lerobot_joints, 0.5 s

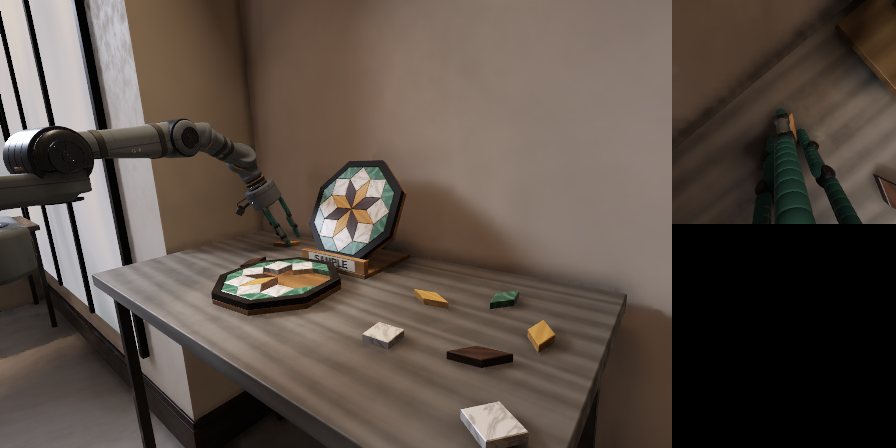R joints -4 -13 77 37 -38 57 10, 823 112 26, 39 -18 -90, 3 -98 21, 42. Torso joints 768. Base. Camera 76 -834 317, 70 68 -21, 69 -72 -6
{"j1.pos": -4.2, "j2.pos": -13.2, "j3.pos": 77.2, "j4.pos": 36.7, "j5.pos": -37.7, "j6.pos": 57.2, "j7.pos": 10.3, "grip.pos": 33, "t1.pos": 768.3, "forward.pos": 0.0, "left.pos": 0.0, "turn_left.pos": 0.0}

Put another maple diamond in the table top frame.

{"j1.pos": -4.2, "j2.pos": -13.3, "j3.pos": 77.1, "j4.pos": 36.8, "j5.pos": -37.7, "j6.pos": 57.2, "j7.pos": 10.3, "grip.pos": 30, "t1.pos": 768.0, "forward.pos": 0.0, "left.pos": 0.0, "turn_left.pos": 0.0}
